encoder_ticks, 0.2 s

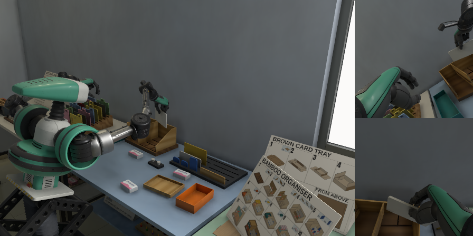R joints 111 13 -71 60 51 -80 74, 748 -31 997, 18 25 -95, 91 -41 7, 1, tips 15 39 124, 24 55 125, 6 55 125, -10 42 56, -22 41 51. L joints 121 86 -64 135 69 -74 51, 496 270 1097, 49 1 -87, -87 0 -49, 19, tips 15 -30 125, 23 -63 126, 7 -64 125, -10 -41 65, -22 -39 60. Torso joints 131. Base. Camera -561 -1324 1605, 71 62 -33, 67 -75 1
3306,2194,1239,2734,2623,1141,2888,1,15,39,124,24,55,125,6,55,125,-10,42,56,-22,41,51,3422,3028,1316,3588,2829,1201,2630,19,15,-30,125,23,-63,126,7,-64,125,-10,-41,65,-22,-39,60,131,0,0,2048

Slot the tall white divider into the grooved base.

3305,2165,1236,2707,2613,1145,2899,0,17,52,119,23,48,123,5,50,122,-10,42,56,-21,40,52,3423,3027,1316,3588,2829,1200,2631,19,15,-30,125,23,-64,125,7,-64,125,-10,-41,66,-22,-39,60,131,0,0,2048
